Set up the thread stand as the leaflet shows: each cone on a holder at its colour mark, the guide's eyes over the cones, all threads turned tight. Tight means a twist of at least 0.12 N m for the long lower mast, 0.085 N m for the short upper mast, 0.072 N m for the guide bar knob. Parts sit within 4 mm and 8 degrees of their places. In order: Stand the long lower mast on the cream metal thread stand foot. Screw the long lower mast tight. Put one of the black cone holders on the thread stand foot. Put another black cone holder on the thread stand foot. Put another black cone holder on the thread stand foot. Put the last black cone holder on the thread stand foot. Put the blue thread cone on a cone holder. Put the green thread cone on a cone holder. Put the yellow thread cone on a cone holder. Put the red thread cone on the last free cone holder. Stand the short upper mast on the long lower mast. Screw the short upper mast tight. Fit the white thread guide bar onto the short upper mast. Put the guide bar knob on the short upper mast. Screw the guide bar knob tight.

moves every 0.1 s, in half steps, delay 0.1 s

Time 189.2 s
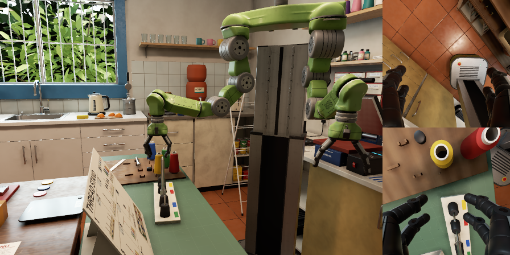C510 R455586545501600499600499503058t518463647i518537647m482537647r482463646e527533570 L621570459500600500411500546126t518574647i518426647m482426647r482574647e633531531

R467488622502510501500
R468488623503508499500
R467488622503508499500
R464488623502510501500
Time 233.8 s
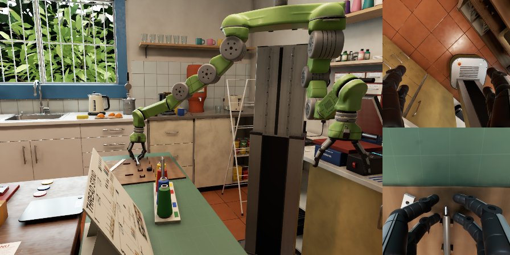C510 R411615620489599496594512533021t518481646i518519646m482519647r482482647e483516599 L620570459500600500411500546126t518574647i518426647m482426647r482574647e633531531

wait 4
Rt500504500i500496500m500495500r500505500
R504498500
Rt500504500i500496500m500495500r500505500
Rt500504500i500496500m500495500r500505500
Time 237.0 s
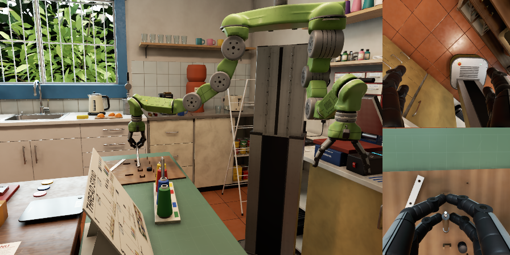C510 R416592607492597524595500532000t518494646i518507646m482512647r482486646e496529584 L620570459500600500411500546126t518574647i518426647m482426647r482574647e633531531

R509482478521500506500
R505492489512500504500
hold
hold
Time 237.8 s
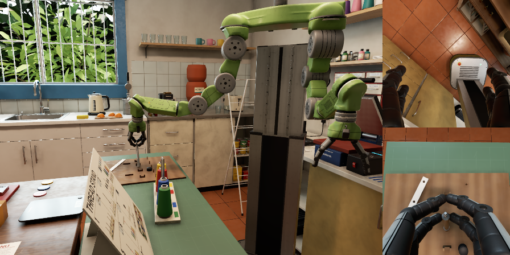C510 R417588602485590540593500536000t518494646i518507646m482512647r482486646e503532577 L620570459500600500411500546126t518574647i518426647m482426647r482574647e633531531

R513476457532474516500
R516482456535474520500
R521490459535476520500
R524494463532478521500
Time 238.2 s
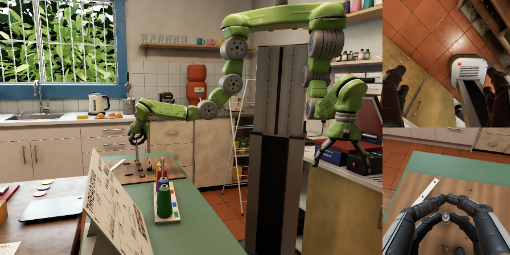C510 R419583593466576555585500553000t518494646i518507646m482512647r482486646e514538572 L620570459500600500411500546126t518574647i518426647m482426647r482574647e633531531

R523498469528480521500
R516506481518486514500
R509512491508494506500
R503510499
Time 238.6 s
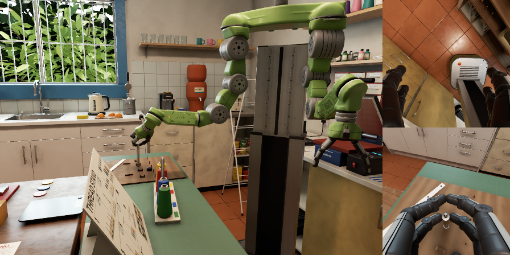C510 R422583587451562561578500563000t518494646i518507646m482512647r482486646e526542571 L621570459500600500411500546126t518574647i518426647m482426647r482574647e633531531

hold
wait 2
Rm500495498
Rt500498500i500501500m500498499r500502499
Rt500490501i500509501m500505500r500497500
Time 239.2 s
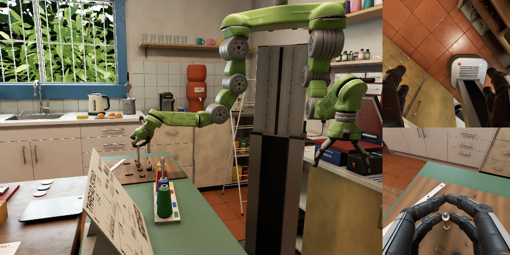C510 R422585587451561562578500563000t518494646i518507646m482512647r482486646e526542571 L620570459500600500411500546126t518574647i518426647m482426647r482574647e633531531

Rt500485501i500514501m500509500r500493501
Ri500513500m500510499r500493500
Ri500509500m500507500
hold
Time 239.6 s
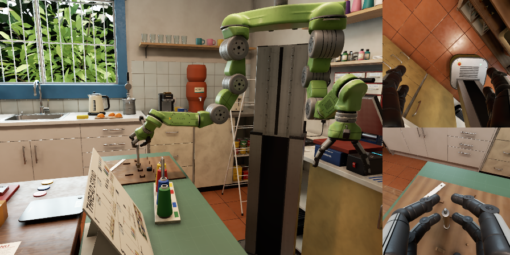C510 R422585587451561562578500563021t518481647i518518647m482519647r482481647e526542571 L620570459500600500411500546126t518574647i518426647m482426647r482574647e633531531

hold
hold
hold
R502498501498500499500
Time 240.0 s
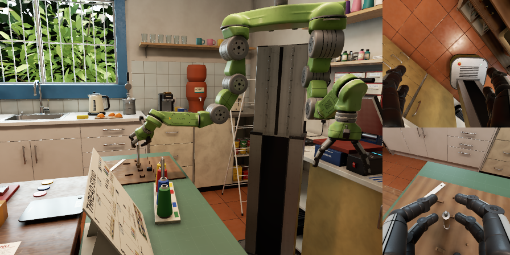C510 R422585587451561562578500563027t518479647i518522646m482522647r482478646e526542571 L620570459500600500411500546126t518574647i518426647m482426647r482574647e633531531

R505500498486500488500
R506500496473500477500
R506500496462500469500
R506500496457500466500
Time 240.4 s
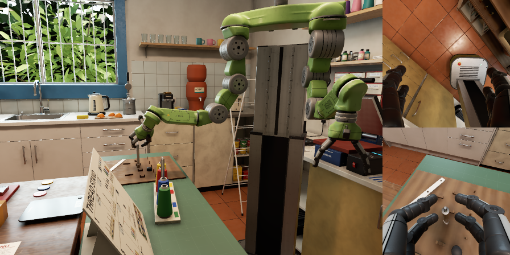C510 R422585586456571555578500563027t518479647i518522646m482522647r482478646e525541571 L620570459500600500411500546126t518574647i518426647m482426647r482574647e633531531

R505500496456500464500
R505500496456500464500
R505502496456500464500
R504502497456500464500
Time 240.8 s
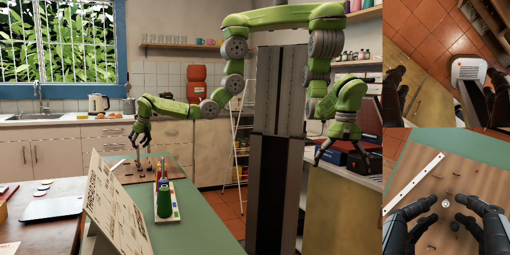C510 R424586584477593529578500563027t518479647i518522646m482522647r482478646e515536574 L620570459500600500411500546126t518574647i518426647m482426647r482574647e633531531

R503500499462500469500
R502498501469502477500
R504498502482502486500
hold
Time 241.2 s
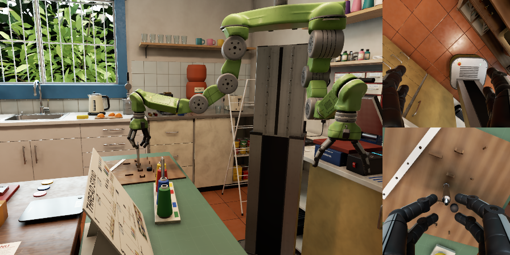C510 R425587583498600503578500563027t518479647i518522646m482522647r482478646e503530578 L620570459500600500411500546126t518574647i518426647m482426647r482574647e633531531

R504498500
hold
Rt500504500i500498500m500497500r500502500
R502500501t500506500i500495500m500495500r500504500
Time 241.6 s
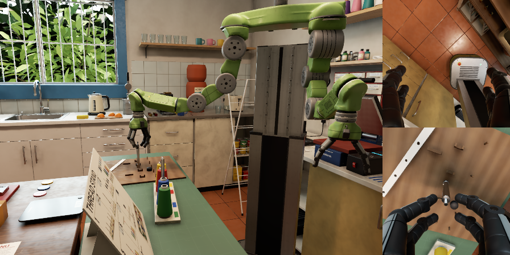C510 R425587583501600500578500562027t518479647i518522646m482522647r482478646e501529579 L620570459500600500411500546126t518574647i518426647m482426647r482574647e633531531

R504502502t500506500m500495500
R504502500t500506500i500495500m500495500r500504500
Rt500506500i500495500m500495500r500504500
Ri500495500m500495500r500504500
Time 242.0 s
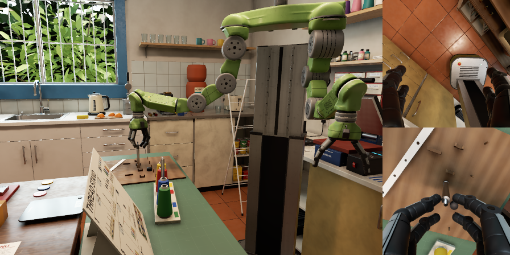C510 R425588583501600500578500562016t518485647i518517646m482517647r482482646e502529579 L620570459500600500411500546126t518574647i518426647m482426647r482574647e633531531

Ri500495500m500495500r500504500
Rt500501499i500500499m500496500r500505500
Ri500501500m500497500
Rt500506498i500494498m500495498r500504499
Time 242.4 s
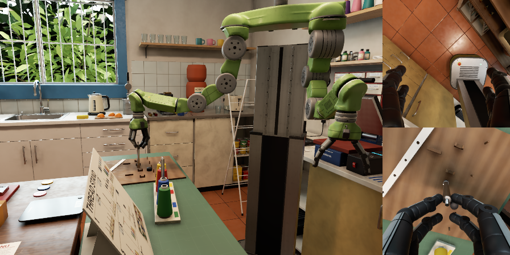C510 R425588583500600500578500562011t518488648i518515647m482512647r482486646e502529579 L620570459500600500411500546126t518574647i518426647m482426647r482574647e633531531

Rt500512496i500483494m500487494r500511495
Rt500517493i500474489m500479489r500519490
Rt500517491i500473487m500481489r500519490
R502494501t500516493i500476490m500486493r500514493
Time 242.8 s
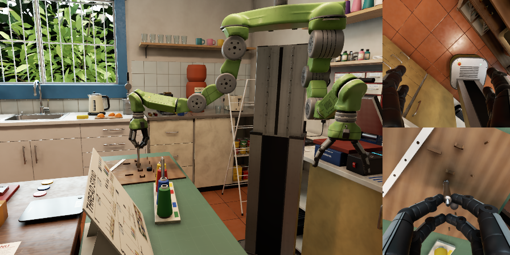C510 R425588583501600500578500562008t518490647i518514647m482504644r482493644e502529579 L620570459500600500411500546126t518574647i518426647m482426647r482574647e633531531

R502488501t500514493i500479491m500489494r500512494
R502470501t500513494i500481492m500490495r500510495
R504452502t500512494i500482492m500492496r500509496
R504444502t500511495i500483493m500493497r500508497
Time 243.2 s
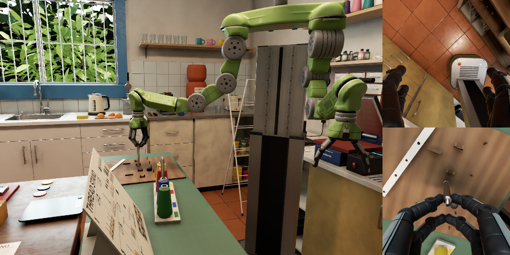C510 R425585583501600500578500562008t518490647i518514647m482504643r482493644e501529579 L620570459500600500411500546126t518574647i518426647m482426647r482574647e633531531

R504452502i500484493r500507497
R502470501
Rt500511496i500484494m500493497
hold
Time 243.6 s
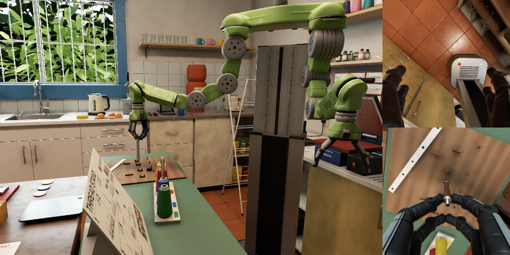C510 R425576583500600500578500562008t518490647i518514647m482504644r482493644e501526579 L620570459500600500411500546126t518574647i518426647m482426647r482574647e633531531

Rt500510496m500494497r500507497
Rt500509496i500486495m500495498r500505498
Rt500508497i500488496m500497499r500503499 B498495500
Rt500507497i500489496m500499499r500502499 B495487500
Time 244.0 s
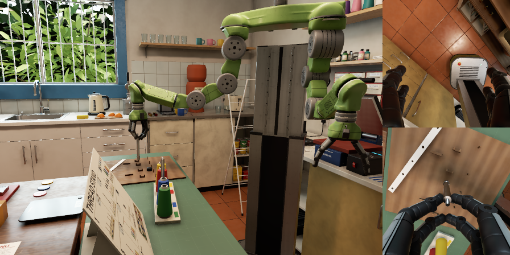C510 R425576583501600500578500562009t518490647i518514647m482504644r482493644e501526579 L620570459500600500411500546126t518574647i518426647m482426647r482574647e633531531

Rt500506498i500490497m500499500r500501500 B491477500
Rt500505498i500492497m500501500r500499500 B488468500
B485459500
Rt500504498i500493497m500501500r500499500 B483452500
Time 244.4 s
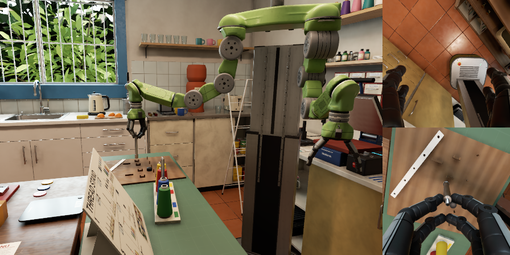C510 R420575589500600500578500562009t518489648i518515647m482506645r482492645e495526586 L615571465500600500411500546126t518574647i518426647m482426647r482574647e627531538

Rr500499500 B481447500
Rt500506498i500491497m500499500r500501500 B480444500
Rt500509496i500488495m500495498r500505498 B479442500
Rt500512495i500484493m500491496r500509496 B479442500
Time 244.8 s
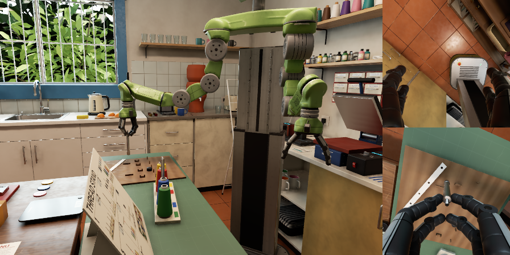C510 R403576607501600500578500562010t518489647i518515647m482506645r482491645e479526603 L598570483500600500411500546126t518574647i518426647m482426647r482574647e611531555

Rt500511495i500484494m500493497r500508497 B480444500
Rt500510496i500486495r500506498 B481447499
Rm500495498r500505498 B482452499
Rt500509496 B485459500
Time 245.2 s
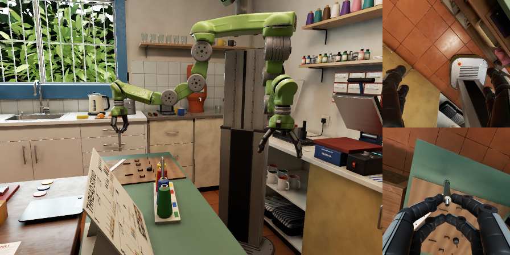C510 R386576626501600500578500562009t518490647i518514647m482505644r482492644e462526622 L581570502500600500411500546126t518574647i518426647m482426647r482574647e594531574

Ri500487495m500496498r500504498 B488466500
Rt500508497i500488496m500497499r500503499 B491475500
B494485500
Rt500507497
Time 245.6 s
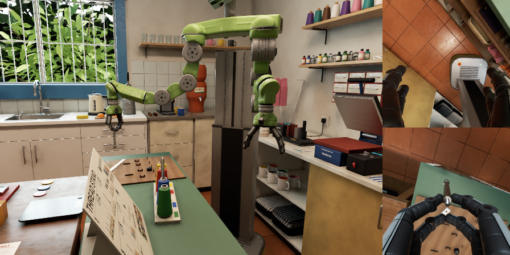C510 R375577638501600499578500562009t518490647i518515647m482505644r482492644e451526633 L570570514500600500411501546126t518574647i518426647m482426647r482574647e583531585

Ri500489496m500498499r500502499
Rt500507497i500490496
Rt500506498m500499500r500501500
Ri500491497
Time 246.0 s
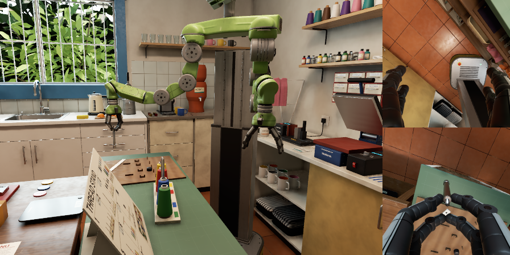C510 R375576638500600500578500562009t518489647i518515647m482505644r482492645e451526634 L570570514500600500411500546126t518574647i518426647m482426647r482574647e582531586

hold
hold
Rt500505498i500493498m500501500r500499500
Ri500494498
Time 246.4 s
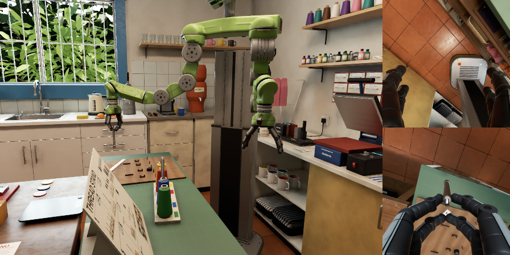C510 R374576639501600500578500562009t518489648i518515647m482506645r482491645e450526635 L569570515500600500411500547126t518574647i518426647m482426647r482574647e582531587

Rt500504498m500502500r500498500
Ri500495498m500502501r500498501
R512490490500494500500i500494497r500499500
R524484470500486500500t500507497i500489496m500496499r500504499
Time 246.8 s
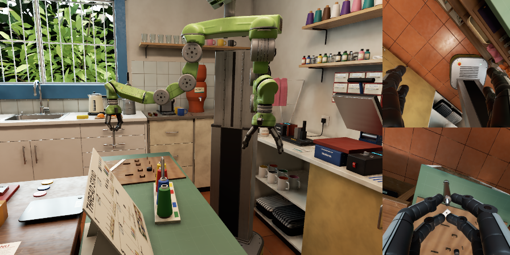C510 R375576638500600500578500562010t518489647i518515647m482507645r482490645e450526634 L570570514500600500411500546126t518574647i518426647m482426647r482574647e582531587

R543478443500474500500t500510496i500486494m500492496r500508496
R561472421500464500500t500511495i500484493m500490495r500509496
R571468409500456500500i500484494
R575466401498454499500t500510496i500485495m500494498r500506498
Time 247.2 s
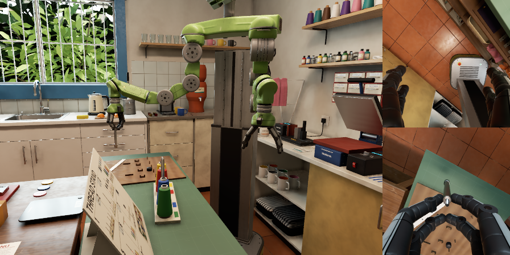C510 R382572627500600500566500575009t518489647i518514647m482505644r482492644e457527630 L569570515500600500411500546126t518574647i518426647m482426647r482574647e582531587

R573466400498454499500t500511496i500484494m500493497r500507497
R572468404499454497500
R572468404499452497500e541472481
R570468403499452497500t500509496i500487495m500495498r500505498e539462484
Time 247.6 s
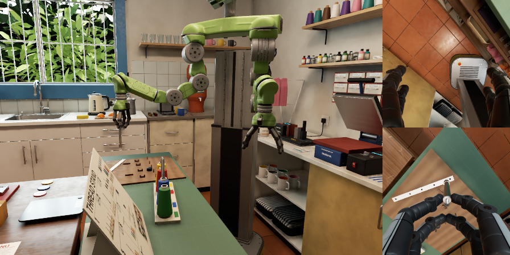C510 R397565606500600500538500592008t518490647i518514647m482505644r482493644e469525625 L570570514500600500411500546126t518574647i518426647m482426647r482574647e582531587

R570468403498454499500t500507497i500489496m500498499r500502499e533460483
R570468403498454499500t500506498i500491497m500500499r500501500e527462482
R571468401498454499500t500505497i500492497m500501500r500499500
R568468402499454497500t500505498i500493498r500499501
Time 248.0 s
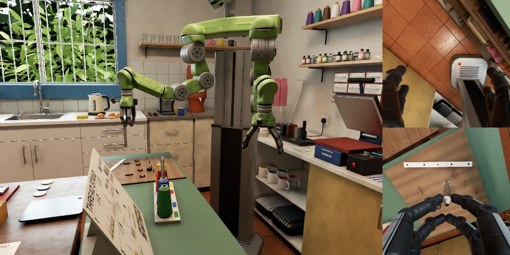C510 R411559586500600500505500600009t518489648i518514647m482505644r482492644e476518622 L570570514500600500411500546126t518574647i518426647m482426647r482574647e582531587

R568468402499452497500
R565466403498454499500t500508497i500489496m500497499r500503499
R567466404498454499500t500511496i500485494m500493497r500507497
R565466403498454499500t500510496i500486494
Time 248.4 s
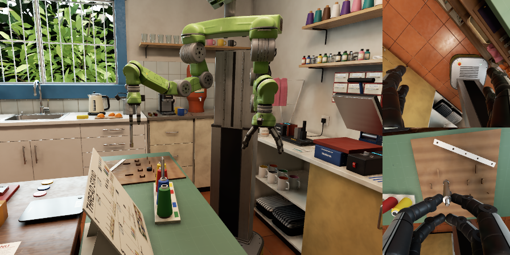C510 R425553565500600501471499596009t518489647i518515647m482506644r482491645e478512616 L570570514500600500411500546126t518574647i518426647m482426647r482574647e582531587

R565468403498454499500t500509496i500487495m500496498r500504498
R565468403498454499500t500507497i500489496m500498499r500502499
R563466402498452499500t500506497i500490496m500499500r500501499
R563466402496452498500t500506498i500491497m500500501
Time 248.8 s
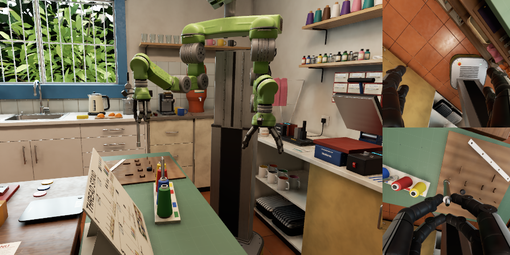C510 R439546544500600501441499581009t518489647i518514647m482505644r482492645e478506606 L570570514500600500411500546126t518574647i518426647m482426647r482574647e582531587

R563466399496454498500r500501500
R563466399498454499500t500508497i500488496m500497499r500503499
R563466399497454501500m500496498e509454426
R562466401496454500500t500507497i500490496m500498498r500502499
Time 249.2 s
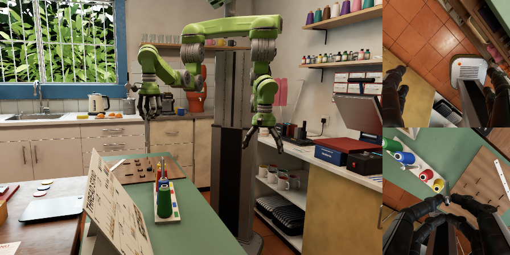C510 R452540523500600501417500556009t518489648i518514647m482506645r482492645e479499591 L570570514500600500411500546126t518574647i518426647m482426647r482574647e582531587

R559466402496454500500t500506498i500492497m500500499r500499500
R558470404498456499500t500505498i500493497m500502500
R545490426498466499500r500498501
R525520456496480500500i500492497m500499500r500501500
